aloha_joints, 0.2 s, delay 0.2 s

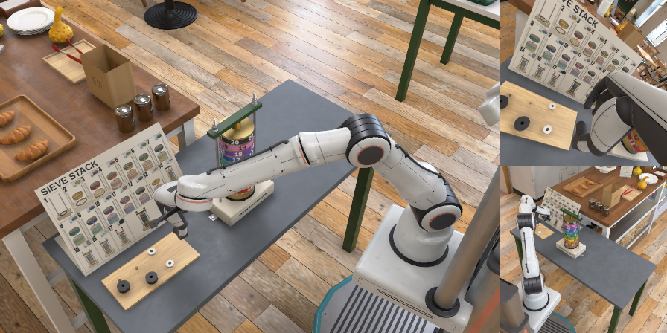R joints -40 36 77 -58 67 65, 674 377 143, 0 0 -100, 92 -40 0, 18, tips 24 39 155, 24 95 157, 9 62 105, -14 57 94, -30 56 85. Torso joints 428. Base. Camera 7 1006 1303, 38 -59 -72, -84 -54 0
[-0.703, 0.620, 1.337, -1.016, 1.161, 1.133, 0.13, 0.024, 0.039, 0.155, 0.024, 0.095, 0.157, 0.009, 0.062, 0.105, -0.014, 0.057, 0.094, -0.030, 0.056, 0.085, 0.428, 0.000, 0.000, 0.000]

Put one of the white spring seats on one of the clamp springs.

[-0.757, 0.760, 1.285, -1.061, 1.145, 1.295, 0.13, 0.024, 0.039, 0.155, 0.024, 0.095, 0.157, 0.009, 0.062, 0.105, -0.014, 0.057, 0.094, -0.030, 0.056, 0.085, 0.428, 0.000, 0.000, 0.000]
